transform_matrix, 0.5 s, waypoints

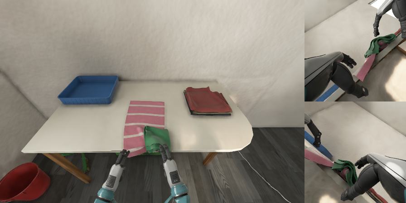R 375 -56 31, 81 20 -55, 54 13 83, 90, tips 15 -6 124, 21 99 126, 4 99 126. L 369 135 -7, 80 -21 -56, -54 15 -83, 79, tips 15 0 124, 21 -94 126, 4 -94 125. Base. Head 0 42. Camera 138 0 610, 74 0 -67, 0 -100 0
right matrix: -0.236 0.538 0.809 0.375 0.972 0.129 0.197 -0.056 0.002 0.833 -0.553 0.031; gripper: 0.090; thumb: 0.015 -0.006 0.124; index: 0.021 0.099 0.126; middle: 0.004 0.099 0.126
left matrix: -0.255 -0.543 0.800 0.369 -0.967 0.146 -0.209 0.135 -0.003 -0.827 -0.562 -0.007; gripper: 0.079; thumb: 0.015 0.000 0.124; index: 0.021 -0.094 0.126; middle: 0.004 -0.094 0.125
base: 0.000 0.000 0.000
head: 0.000 0.734

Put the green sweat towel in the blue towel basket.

right matrix: -0.227 0.517 0.825 0.426 0.974 0.117 0.195 -0.045 0.005 0.848 -0.530 0.026; gripper: 0.092; thumb: 0.015 -0.007 0.124; index: 0.021 0.100 0.126; middle: 0.004 0.100 0.125
left matrix: -0.255 -0.513 0.820 0.423 -0.967 0.138 -0.214 0.118 -0.004 -0.847 -0.532 -0.009; gripper: 0.082; thumb: 0.015 0.002 0.124; index: 0.021 -0.095 0.126; middle: 0.004 -0.095 0.125
